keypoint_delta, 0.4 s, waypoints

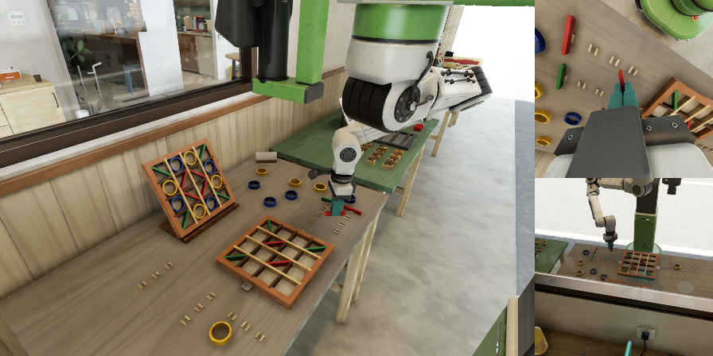R 234 578 773, 0 100 2, 6 2 -100, 6. Base. Camera 650, 1 51 86, 100 -2 0

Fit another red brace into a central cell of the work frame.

R457501461490499495507500512
